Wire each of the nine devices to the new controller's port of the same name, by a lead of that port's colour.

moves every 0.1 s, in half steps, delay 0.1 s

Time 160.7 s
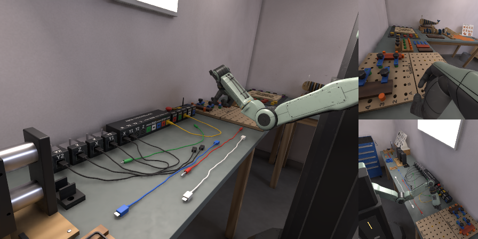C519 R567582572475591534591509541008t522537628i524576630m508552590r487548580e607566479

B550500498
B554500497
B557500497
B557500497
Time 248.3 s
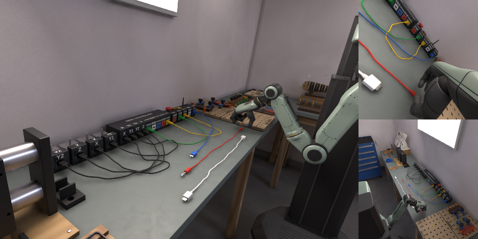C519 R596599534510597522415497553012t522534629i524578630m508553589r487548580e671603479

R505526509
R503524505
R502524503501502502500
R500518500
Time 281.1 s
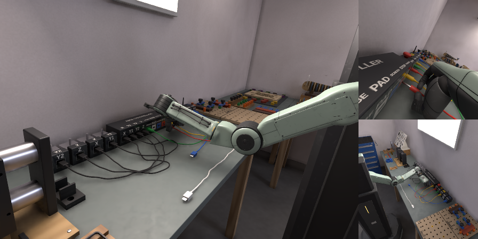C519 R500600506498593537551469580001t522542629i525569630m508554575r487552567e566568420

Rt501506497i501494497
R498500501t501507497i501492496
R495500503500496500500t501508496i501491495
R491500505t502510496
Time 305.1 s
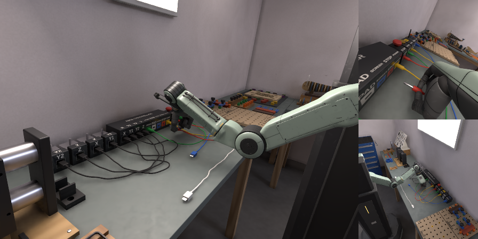C519 R506598496487598512560498580000t522543627i524569630m508554576r486551567e569571423

R471512541
R475514525
R487508513
hold
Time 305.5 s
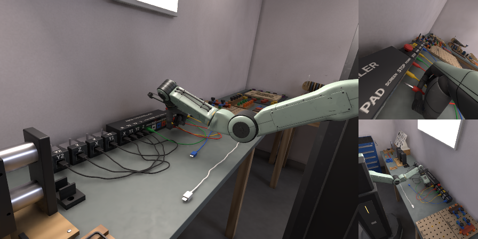C519 R500600505493599509556496583000t522543627i524569630m508554575r486552568e563560429

R500500500
R500500500500498500500
R500500500
hold
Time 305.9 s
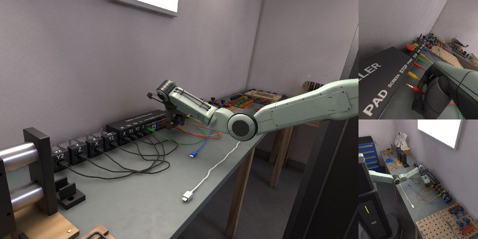C519 R499600506492599510555496583000t522543627i524569630m508554575r486552568e563559429

hold
R498500501
R498500504
R496498505
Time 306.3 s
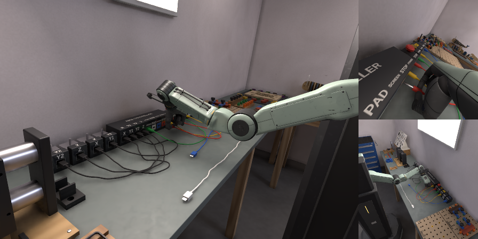C519 R499600506492599510555496583000t522543627i524569630m508554575r486552568e563559429

R494500506
R493500504
R495500503
R497500502
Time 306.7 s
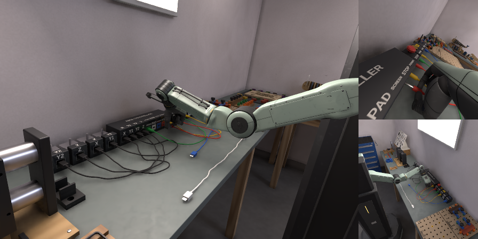C519 R498600507492599510555496583000t522543627i524569630m508554575r486552568e562557430

R498500501
hold
hold
R498500501503500498500
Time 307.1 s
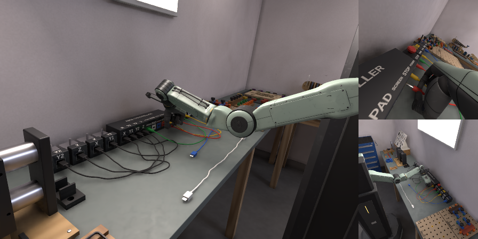C519 R498600507492599510555496583000t522543627i524569630m508554575r486552568e562557430

R497500502509500495500
R496500500514500492500
R496500500516500488500
R494500501516500488500
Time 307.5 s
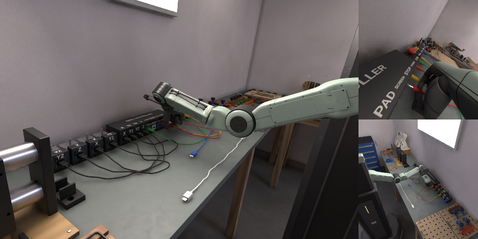C519 R497600508497598517555487583000t522543627i524569630m508554575r486552568e561556429

R492500502517500490500
R494500501514500492500
R494500501510500494500
hold
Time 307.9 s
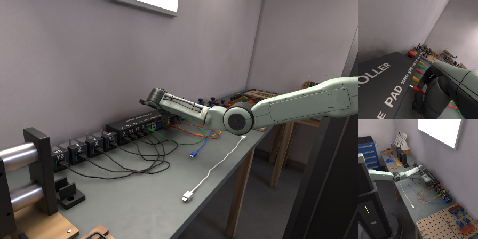C519 R497600509505596528554474580000t521543627i524569630m508554575r486552568e557553426

hold
hold
hold
R493500504502500503500t503516493i503485492m500499502r500499501
R489500509504500507500t505524487i505479486
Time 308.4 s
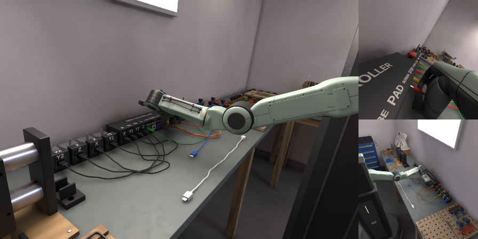C519 R496600509505595529554472580000t521543627i524569630m508554575r486552568e557552426

R487500510504502507500i505478486m500500501
R486500511504502507500m500500499r500500499
R482500513505500509500t505523487
R481500514505500509500m500500499
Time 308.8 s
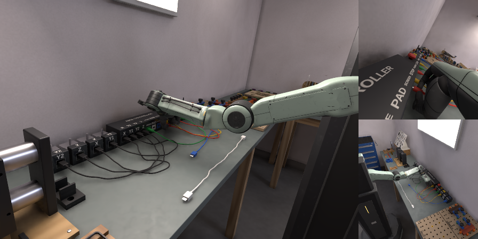C519 R494600510501595533556472578000t520544627i524569630m508554577r487551568e556551426

R479500515503500510500
R480502517503502510500
R482502516504502507500
R483502515504500507500
